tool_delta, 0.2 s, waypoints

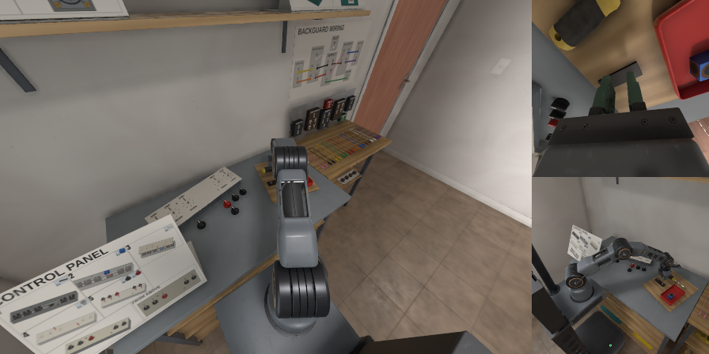R 59 675 717, 0 100 10, 100 0 2, 22. Base. Camera 750, 0 71 71, 100 0 0

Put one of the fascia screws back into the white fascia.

R497512516500490492500 B500500500
